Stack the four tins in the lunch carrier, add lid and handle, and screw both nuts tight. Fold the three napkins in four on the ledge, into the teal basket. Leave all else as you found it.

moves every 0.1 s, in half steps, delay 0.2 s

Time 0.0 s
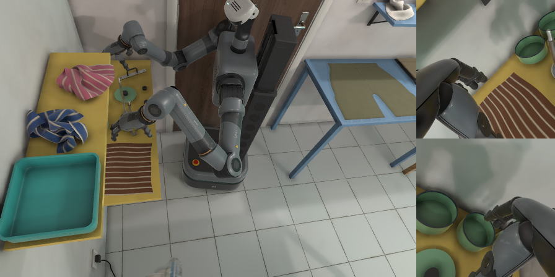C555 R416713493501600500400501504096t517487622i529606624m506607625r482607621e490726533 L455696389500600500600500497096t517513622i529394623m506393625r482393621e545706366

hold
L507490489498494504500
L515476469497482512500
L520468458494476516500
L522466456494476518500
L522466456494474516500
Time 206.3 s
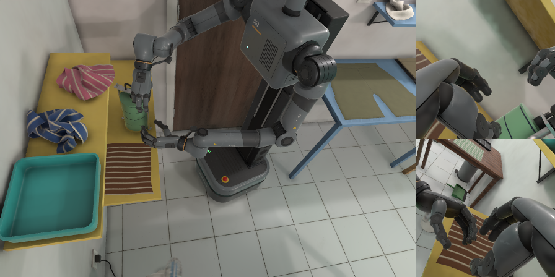C555 R463692421500600496490496401039t519520624i526575624m506575624r487540567e498671525 L468714411434500575575500566043t517483624i526423624m506423625r485423621e604699404

R498496500
R498496500
R498494498t499499500
R498492498
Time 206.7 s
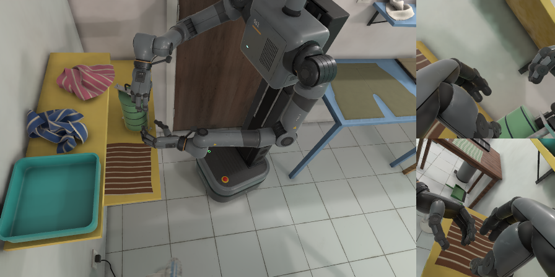C555 R462691421500600496489496401039t517519624i526575624m506575624r487540567e498671524 L468714411434500575575500566043t517483624i526423624m506423625r485423621e604699404

R498492498
R498490498
hold
hold
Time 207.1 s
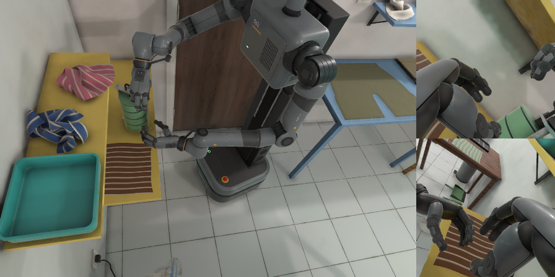C555 R462689421500600496489496401039t517519624i526575624m506575624r487540567e497670524 L468714411434500575575500566043t517483624i526423624m506423625r485423621e604699404

hold
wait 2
Le499496490
Le500494476
Le501492468
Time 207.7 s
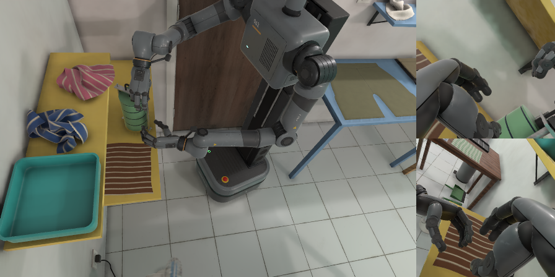C555 R462688421500600496489496401039t517519624i526575624m506575624r487540567e497670523 L468714411434500575575500566043t517483624i526423624m506423625r485423621e604698403

L503500508500496500500t500494500i500504500m500505500r500505500e506494477
L507502527500488500500e515496487
R500500500 L510502539500482500500i500504500m500505500r500505500e513490467
L514502544500480502500i500501500m500501500e507484452
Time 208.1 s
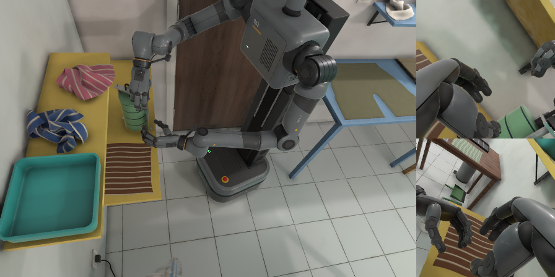C555 R462688420500600496489496401039t517519624i526575624m506575624r487540567e497670524 L468714414431500573573500569036t517479624i526426624m506427625r485427621e606697399

L516506540500480500500t501490498i500505499m500503499
L514506540502480500500t500499500i500500501m500501500
L514506542500480500500t501494499i500503500m500503500
L514504544500482500500t500505501i500500501m500499501
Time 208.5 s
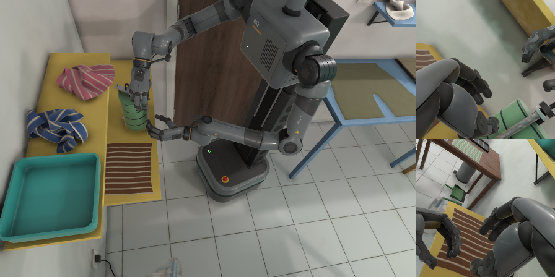C555 R462689420500600496489496401039t517519624i526575624m506575624r487540567e497670523 L471715421422500563563500578027t517473623i526430624m506430624r485429621e607695392

L504502537500486500500m500499500
L489502527500492500500i500499500
L480502518500496500500
L476502516500498500500
